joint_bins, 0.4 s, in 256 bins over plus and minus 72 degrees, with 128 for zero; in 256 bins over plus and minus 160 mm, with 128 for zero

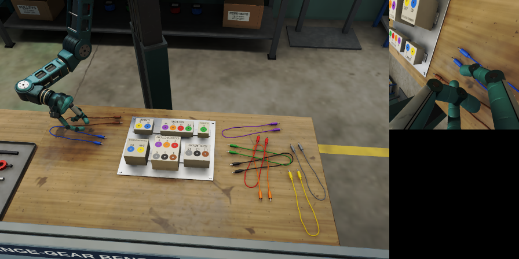R joints -30 17 71 78 -111 83, 260 321 929, -50 40 -77, 61 -47 -64, 29, tips 0 29 106, 17 10 152, -17 10 152. Torso joints 789. Base. Camera 172 1229 1866, -25 -58 -77, -92 39 0

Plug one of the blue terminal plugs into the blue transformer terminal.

128 128 125 127 128 124 50 128 128 128 128 128 128 128 128 128 128 128 128 128
